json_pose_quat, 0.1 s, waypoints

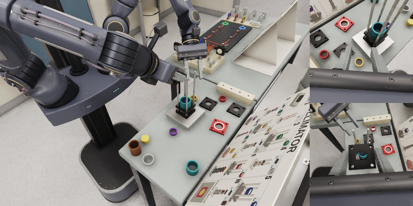R 487 116 248, -5 72 -70, 100 7 0, 53. L 444 270 120, 58 -49 -65, -64 -76 0, 38. Base. Camera 834 -220 630, -56 41 -72, 67 74 -9
{"right": {"position": [0.487, 0.116, 0.248], "rotation": [0.283, -0.628, -0.673, -0.268], "gripper": 0.053}, "left": {"position": [0.444, 0.270, 0.120], "rotation": [0.146, 0.852, -0.310, 0.394], "gripper": 0.038}, "base": [0.000, 0.000, 0.000]}

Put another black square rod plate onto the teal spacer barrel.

{"right": {"position": [0.485, 0.147, 0.246], "rotation": [0.282, -0.631, -0.671, -0.269], "gripper": 0.043}, "left": {"rotation": [0.147, 0.852, -0.310, 0.396]}, "base": [0.000, -0.001, 0.000]}
